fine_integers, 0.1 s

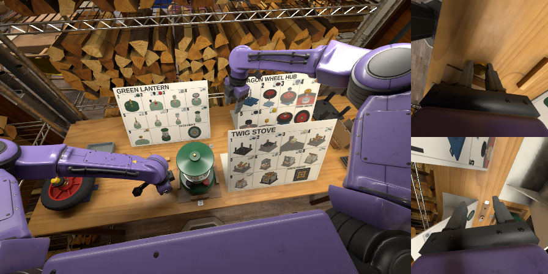R 584 -199 222, 0 0 -100, -92 -40 0, 58. L 328 128 33, 0 0 -100, 95 31 0, 29. Base. Camera 120 -10 713, 54 -8 -84, -15 -99 0
58350,-19872,22205,-26294,17165,1,5788,32789,12783,3342,18426,25408,53,2901,0,0,0

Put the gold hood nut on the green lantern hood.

58321,-19881,22226,-26293,17164,-8,5788,34433,13931,8632,17664,26000,20,1909,-1,0,3
